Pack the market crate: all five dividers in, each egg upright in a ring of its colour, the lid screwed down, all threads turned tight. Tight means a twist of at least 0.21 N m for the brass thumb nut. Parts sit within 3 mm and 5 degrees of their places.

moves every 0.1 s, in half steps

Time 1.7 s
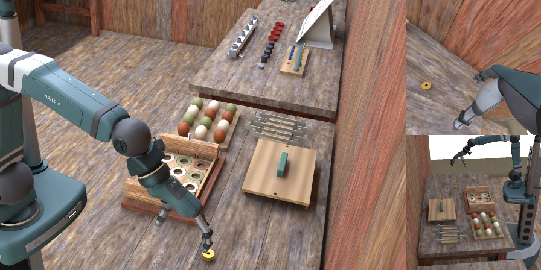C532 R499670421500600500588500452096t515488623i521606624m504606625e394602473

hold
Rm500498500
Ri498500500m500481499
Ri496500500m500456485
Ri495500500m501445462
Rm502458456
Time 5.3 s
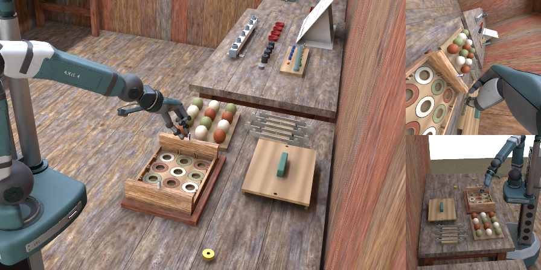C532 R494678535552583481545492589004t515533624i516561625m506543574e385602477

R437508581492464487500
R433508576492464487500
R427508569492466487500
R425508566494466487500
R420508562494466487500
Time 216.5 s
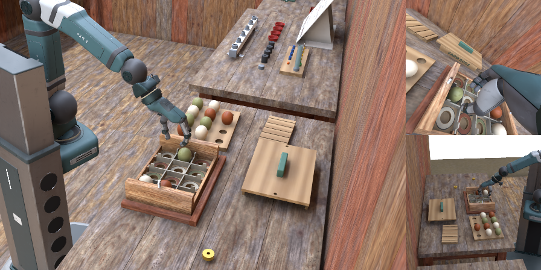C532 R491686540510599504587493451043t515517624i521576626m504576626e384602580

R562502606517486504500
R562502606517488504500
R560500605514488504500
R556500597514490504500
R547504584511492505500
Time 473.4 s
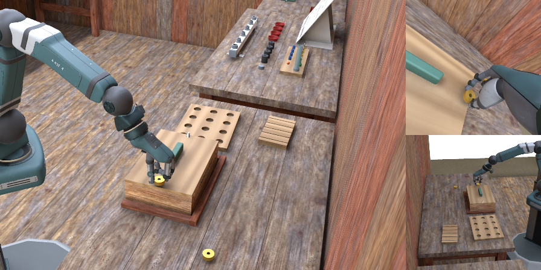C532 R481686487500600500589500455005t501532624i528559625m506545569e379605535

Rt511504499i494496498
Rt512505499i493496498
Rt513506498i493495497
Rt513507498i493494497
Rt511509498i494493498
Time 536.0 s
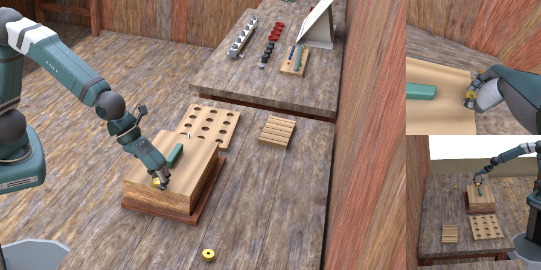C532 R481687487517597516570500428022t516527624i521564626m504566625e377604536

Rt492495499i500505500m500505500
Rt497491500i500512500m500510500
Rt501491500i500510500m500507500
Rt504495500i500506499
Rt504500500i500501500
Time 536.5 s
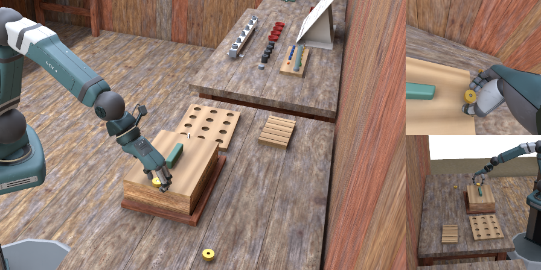C532 R480687486517597516570500428042t513518624i522575625m504574625e377604536

hold
hold
R500500500504504498500
R500500500505508496500
R498498499503508495500
hold
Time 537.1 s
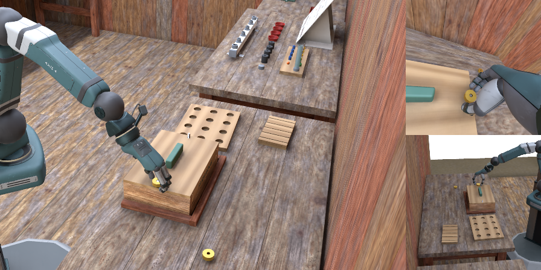C532 R480687487520596518567500425040t515519624i522575626m504574625e376604536

hold
hold
R500480500
R500460500
R499444502
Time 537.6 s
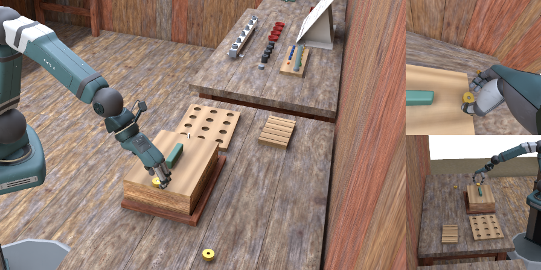C532 R480683486520596518566500425040t515519624i522575626m504574625e375604537

R501442503
R502450501
R500466500
R500484500
hold
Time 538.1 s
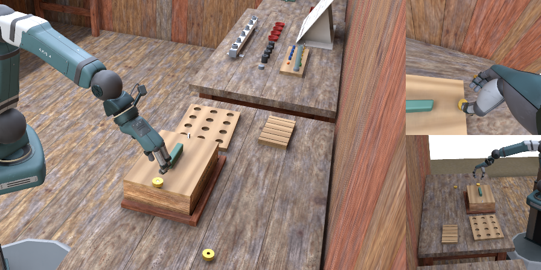C532 R480672487520596518566500425040t515519624i522575626m504574625e372603538

hold
hold
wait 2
B491500500
B476500500
R495498497500500500500 B461500500
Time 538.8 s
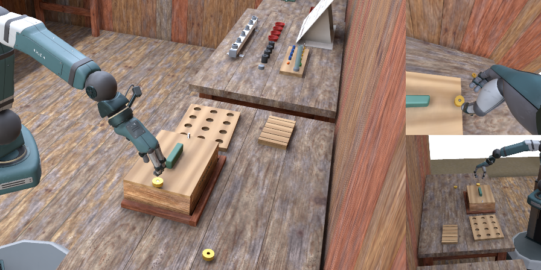C532 R475672484520596518566500425040t515519624i522575626m504574625e368603536

B451500500
B445500500
B446500500
B454500500
R503500502 B467500500
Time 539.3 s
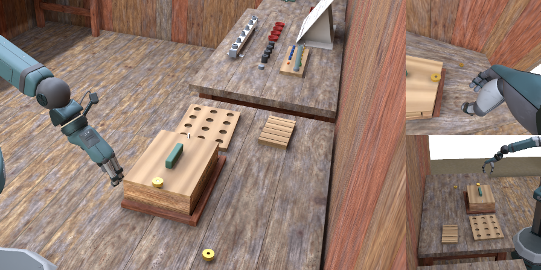C532 R451672471520596518566500425040t515519624i522575626m504574625e344603524

B483500500
hold
hold
hold
hold
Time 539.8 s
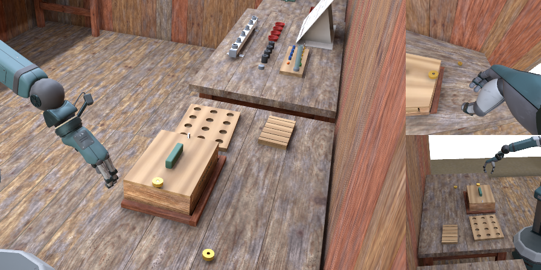C532 R449672470520596518566500425040t515519624i522575626m504574625e341603522

hold
hold
R503500507494494498500
R504500515488486497500
R507502526482480495500
R509502530477476492500
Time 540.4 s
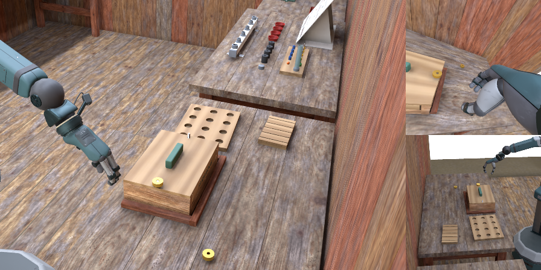C532 R450672473521597512573493432040t515519624i522575626m504574625e339603523

R510502533475474491500
R510502533474474492500
R510502533474474492500
R510504535474474492500
R510504535472474491500
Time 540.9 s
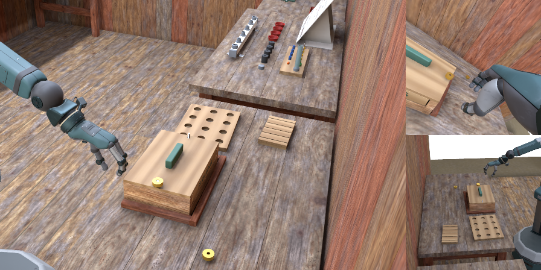C532 R452673481528596494585473455040t515519624i522575626m504574625e335602526

R508504534472476491500
R508504534472478491500
R510504535472478491500
R510504535471478490500
R510506535471478490500
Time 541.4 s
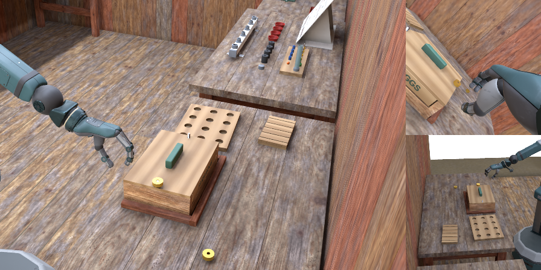C532 R455674489539589476589457484040t515519624i522575626m504574625e332602528

R508506534471480490500
R508506534472480488500
R508506534470482487500
R509506537470482487500
R510506535469482489500
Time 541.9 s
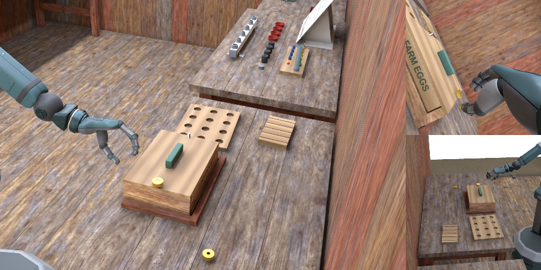C532 R458674497553575461584447513040t515519624i522575626m504574625e332602528

R508506534469484489500
R508506534468484486500
R509506537468486483500
R510508535469486485500
R510508535468488486500
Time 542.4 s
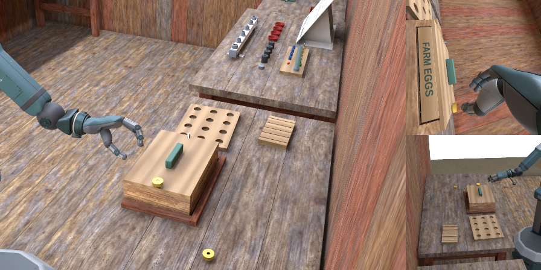C532 R460675505568554450573445540040t515519624i522575626m504574625e338602528

R510510535467488485500
R510508535468490483500
R510510535469492482500
R510508535467492481500
R511508534467494481500
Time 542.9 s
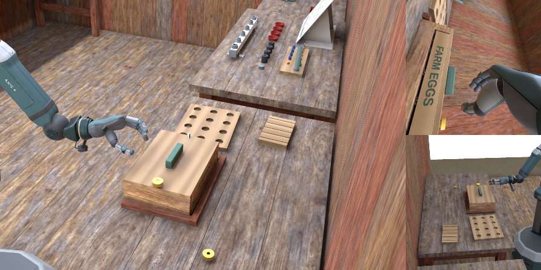C532 R463676514579526444561450562040t515519624i522575626m504574625e349605528

R511510534469496482500
R511510534470496480500
R511508531473498482500
R508506524480498487500
R504502515487500491500
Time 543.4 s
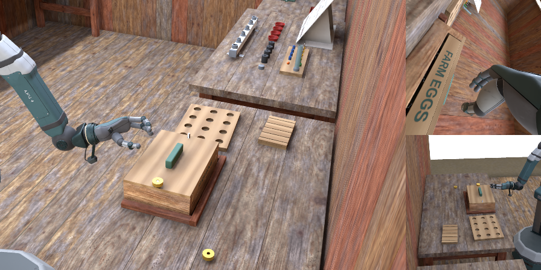C532 R466677522582499443552459575040t515519624i522575626m504574625e362609529

hold
R501500503
hold
hold
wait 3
R499498494507500504500
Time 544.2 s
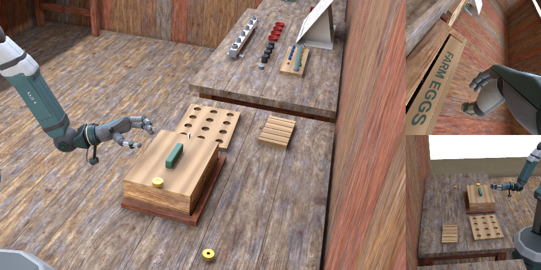C532 R466677523582496443551460576040t515519624i522575626m504574625e364610529

R496496488515500510500
R492492480522500517500
R491490477529500522500
R491490475531502523500
R491490475531504523500
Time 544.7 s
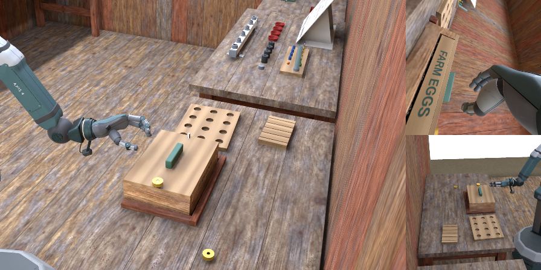C532 R465677518581521445558453567040t515519624i522575626m504574625e352605528

R493490474531506523500
R493490474532506521500
R492490476532508521500
R493490474532510521500
R493490474533510519500
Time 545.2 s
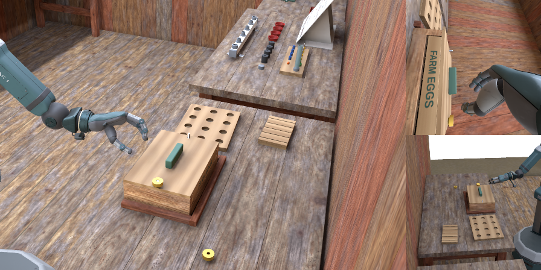C532 R462675512570551450571449549040t515519624i522575626m504574625e339603528

R493492474531512518500
R493492474531512518500
R495492475530514520500
R496492473531514518500
R493492474529516517500
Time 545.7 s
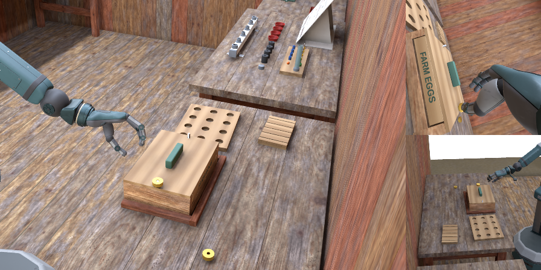C532 R460674506554575461584452525040t515519624i522575626m504574625e333602528

R493494474529518517500
R493494474529518517500
R496494473528518516500
R494494472528520516500
R494494472528522516500
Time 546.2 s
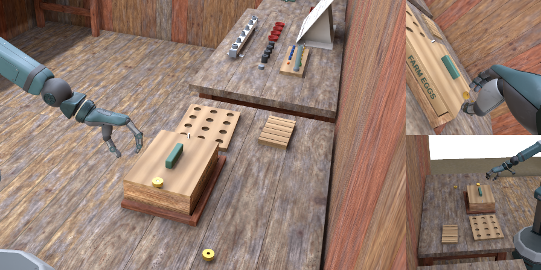C532 R458673500536590476593463498040t515519624i522575626m504574625e333602528

R494494472527522513500
R495494475526522512500
R496496478523520513500
R496498481517516511500
R500500486510510507500
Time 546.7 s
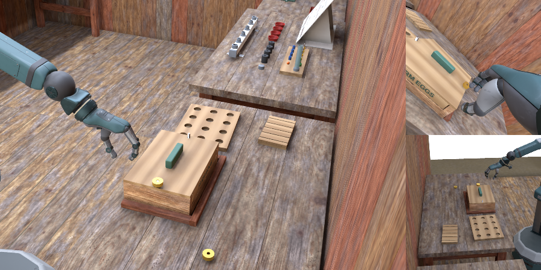C532 R456673494521597492594477474040t515519624i522575626m504574625e336602527

R515500481506506506500
R533500469503506509500
R559502451504506515500
R576500435505506518500
R582500430505506518500
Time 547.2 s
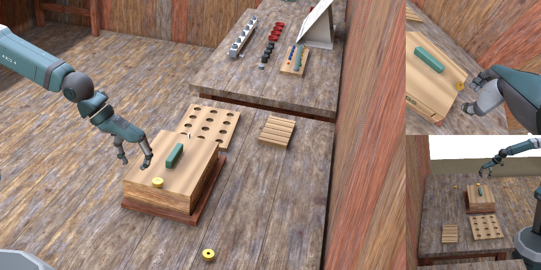C532 R467673485510599496594489467040t515519624i522575626m504574625e352606521

R575500434506506516500
R555498453505506511500
R534498470503504507500
R515498484
hold
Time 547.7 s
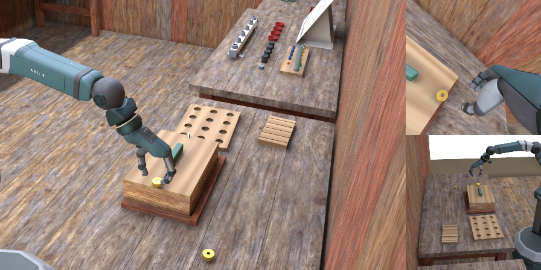C532 R480673474500600500593501463040t515519624i522575626m504574625e369615513

hold
hold
B505500497
B517500489
B532499479
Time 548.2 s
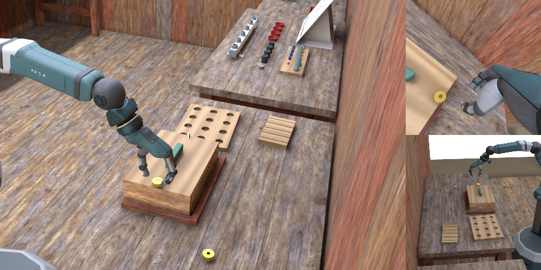C532 R481672473500600500593500462040t515519624i522575626m504574625e371615513

R504502501 B541499473
B540499474
B528499482
R497498501 B512500491
hold
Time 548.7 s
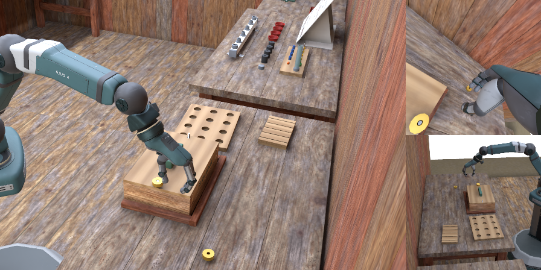C532 R493673467500600500590500455040t515519624i522575626m504574625e385615516

hold
hold
hold
hold
hold
Rt500496501i499505501m500495498
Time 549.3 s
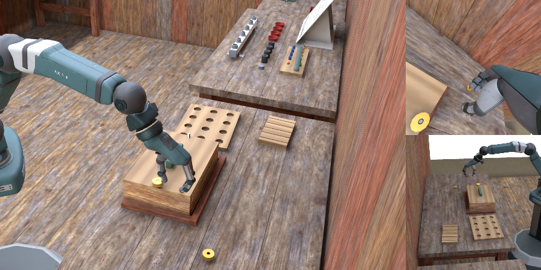C532 R492673467500600500590500456040t515519624i522575626m504574625e385615516

Rt500486502i497516502m501480485
Rt500476501i495523500m501473469
Rt501474498i495524497m502476456
Rt501482497m501488469
Rm501497482
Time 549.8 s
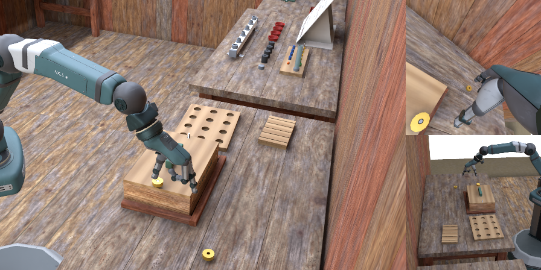C532 R492673467500600500590500456068t515490624i516604624m506543580e385615516

Ri499503499m500500493
Rm500500496
hold
R505500496t500513501i500492501
R518500481500502500500t500516502i500489502
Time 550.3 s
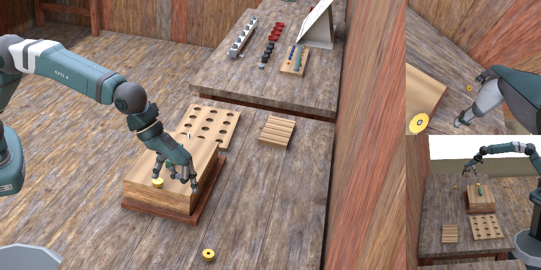C532 R493672467500600500590500455062t516495624i515600625m506543575e385615516

R535502461t500515501i500487501
R553502442500504500500t500511500i500487500
R564506432500506500500t500510500i500488500
R564518432t500512500i500488500
R556534441498504499500t500506500
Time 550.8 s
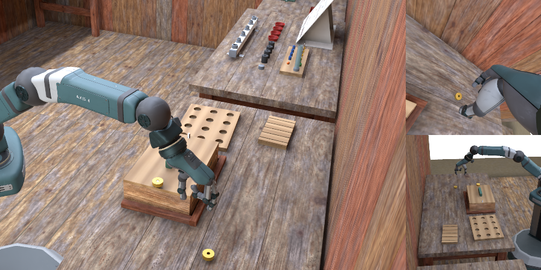C532 R507675451499600500588501452033t515514625i515581625m506543575e401631505

R543546457t500506499i500493499m500500499
R530556472t500501500i500495500
R521562483t500502500
R515566488t500502500i500497500
R513568492t500513498i501488498m500500498
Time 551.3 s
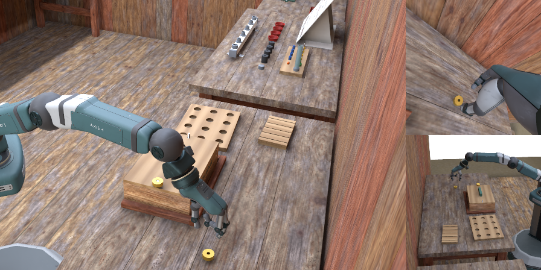C532 R514692445500600500587500451026t516518624i515574625m506543574e410646499

R511562495t500501500i500498500m500500501
R508548496t500499500i500503500
R505530496i499506501
R501514498
hold
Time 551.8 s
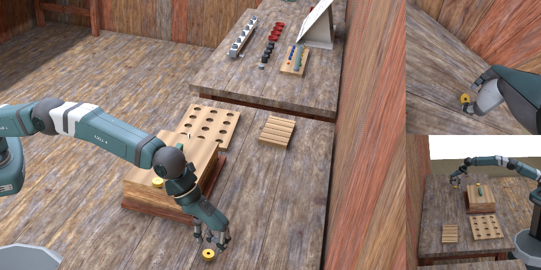C532 R516701444500600500587500451025t515519624i515575625m506543574e411649499

hold
hold
hold
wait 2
R498516496500502500500
R496530495
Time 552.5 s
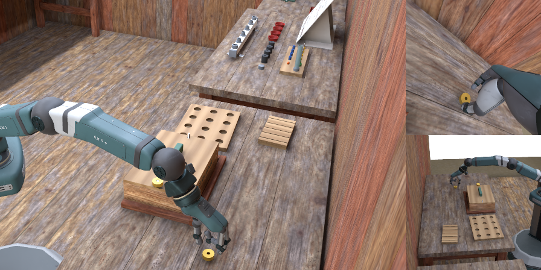C532 R515703444500600500587500451025t515519624i515575625m506543575e411648499

R498534496
R498526499
R500514500
R500506500
hold
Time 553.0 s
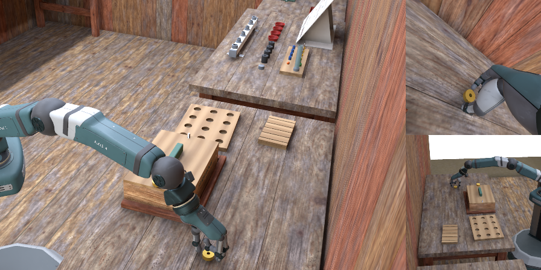C532 R515708444500600500587500451025t515519624i515575625m506543575e411649498

hold
Rt500505500i500495500
hold
Rt500505500i500495500
Rt500504500i500495500
Rt500503500i500495500
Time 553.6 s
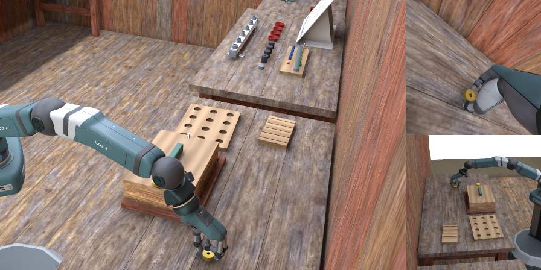C532 R515708444500600500587500451017t516524624i515570626m506543574e411649498

Rt500503500i500495500
Rt500504500i500494500
Rt500502499i500497499
Rt500506499i501494498m500500498
Rt500509498i501491497m500500497
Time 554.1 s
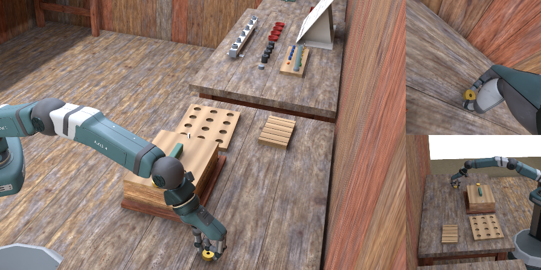C532 R515708444500600500587500451014t516526624i515566625m506543574e411649498

R500496500i501492498m500500497
R497474501t500509498i501491498m500500497
R493450503m500500497
R489432505m500500497
R490424508m500500497
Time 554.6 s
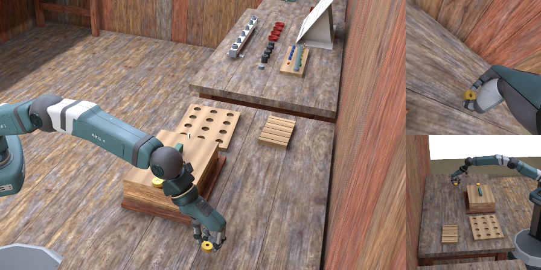C532 R514699444500600500587500451013t515526624i515565625m506543569e410646499

R491422513502500501500
R490424522502498501500m500500497
R488430536500496500500
R487436549500494500500m500500497
R486448572500492500500
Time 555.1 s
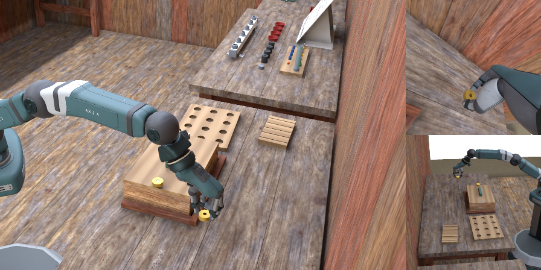C532 R511680452500600500588500453013t515526624i515565625m506543565e406637503

R485460595500488500500
R486476608500486500500m500501498
R487488614500484500500
R489498615502484501500
R487498617502482501500
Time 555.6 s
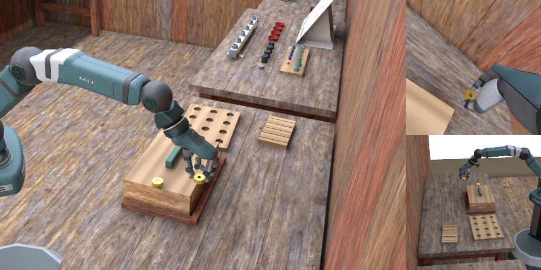C532 R507674479501600500594499465013t515527624i515565625m506544563e395621517

R489500618502482501500
R489500618502482501500
R489500618500482500500
R489498618500480500500
R489498618500480500500
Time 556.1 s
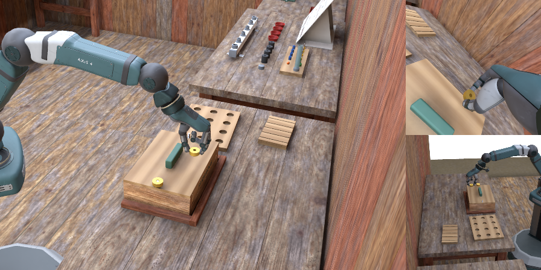C532 R504674509501600500598499481013t515527624i515565625m506544563e388614528

R489500618502480501500
R487500617502480501500
R489498615502480501500
R489498610500480500500
R491502597500484500500
